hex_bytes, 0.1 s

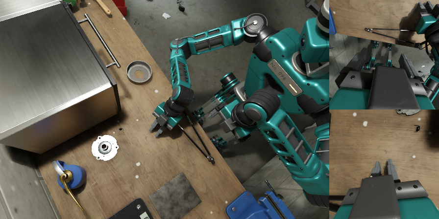R 79 758 186, -36 84 -41, -75 0 66, 22. L 282 578 159, 0 100 0, -55 0 84, 94. Camera 776, 14 93 34, 99 -15 0

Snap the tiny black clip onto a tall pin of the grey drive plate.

7F9803806800800800C3F800800800800800800000
